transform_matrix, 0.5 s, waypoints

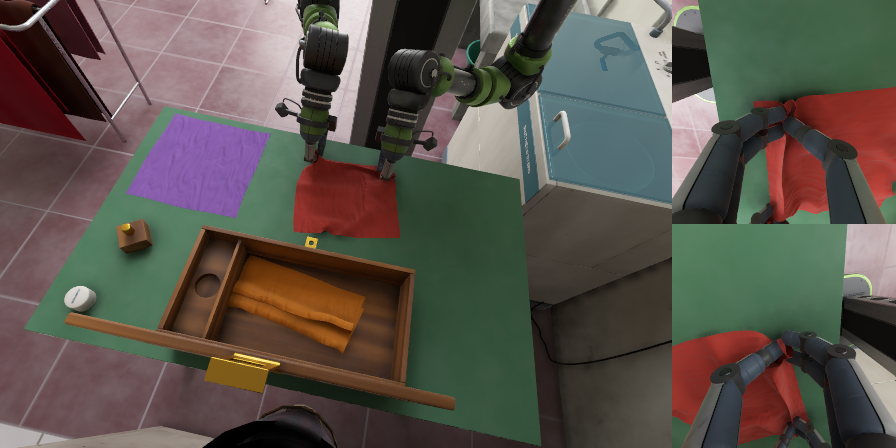R 322 -177 25, -7 0 -100, -100 4 7, 0, tips 0 -8 145, 12 6 145, -12 6 145. L 325 -5 16, -1 -1 -100, 100 1 -1, 0, tips 0 7 144, 12 -6 145, -12 -6 145. Base. Camera 833 -68 651, -48 -3 -88, -20 98 8
right matrix: -0.045 -0.997 -0.068 0.322 -0.999 0.045 0.000 -0.177 0.003 0.068 -0.998 0.025; gripper: 0.000; thumb: 0.000 -0.008 0.145; index: 0.012 0.006 0.145; middle: -0.012 0.006 0.145
left matrix: -0.008 1.000 -0.005 0.325 1.000 0.008 -0.006 -0.005 -0.006 -0.005 -1.000 0.016; gripper: 0.000; thumb: 0.000 0.007 0.144; index: 0.012 -0.006 0.145; middle: -0.012 -0.006 0.145
base: 0.000 0.000 0.000

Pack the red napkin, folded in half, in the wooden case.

right matrix: -0.045 -0.997 -0.069 0.322 -0.999 0.045 0.000 -0.177 0.003 0.068 -0.998 0.025; gripper: 0.061; thumb: 0.000 -0.039 0.145; index: 0.012 0.039 0.147; middle: -0.012 0.039 0.146
left matrix: -0.008 1.000 -0.010 0.324 1.000 0.008 -0.004 -0.005 -0.004 -0.010 -1.000 0.014; gripper: 0.092; thumb: 0.000 0.054 0.142; index: 0.012 -0.054 0.144; middle: -0.012 -0.054 0.144
